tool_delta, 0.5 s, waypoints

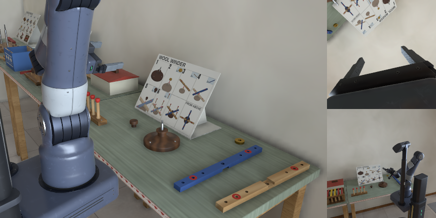R -172 239 1033, 66 7 75, -67 -40 63, 110. Base. Camera 625, 1 38 92, 100 -3 0

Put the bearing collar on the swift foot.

R499498499500500500500 B509516487
